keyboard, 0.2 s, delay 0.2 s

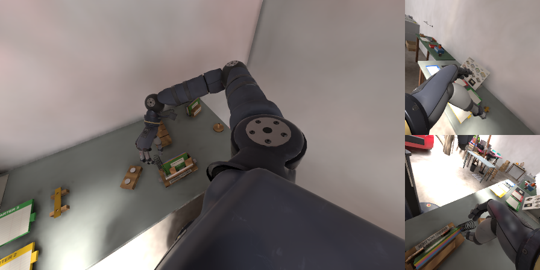R -196 507 281, 14 97 -21, -51 -11 -85, 32, tips 15 23 124, 24 70 125, 7 70 126, -10 40 66, -21 39 59. L -477 201 -243, -22 43 88, 97 17 16, 96, tips 15 12 123, 21 -106 124, 4 -106 125, -13 -107 122, -28 -104 102. Base. Head -57 52. Camera 1489, 0 78 62, 100 0 0

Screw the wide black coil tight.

R> k3 q23 j5
